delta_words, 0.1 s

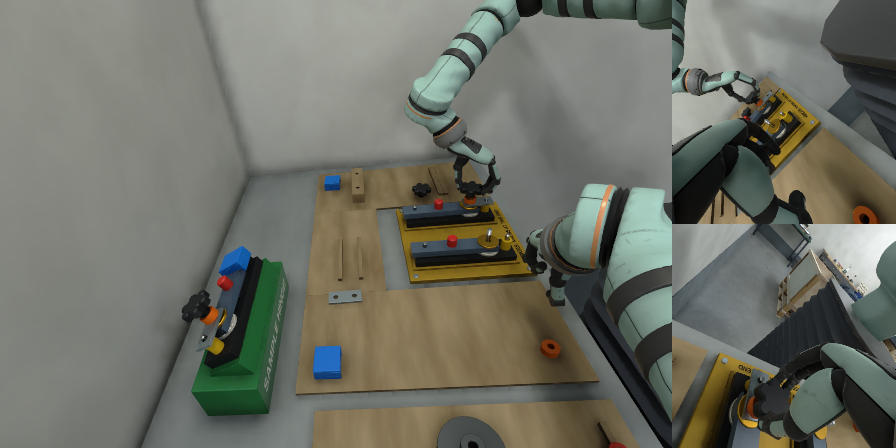R 237 417 632, 0 100 0, 89 0 -45, 33, tips 12 14 104, 20 59 105, 5 60 105. L 244 403 351, 1 100 0, -2 0 -100, 30, tips 13 -10 91, 13 -69 91, 5 -36 62. Base. Camera 501, -7 60 79, 99 11 0

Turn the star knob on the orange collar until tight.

R down 1 cw 28 close 15t504525494i499489497m499488496 L right 0 open 1t500500500i500500500m500500499 B500500500
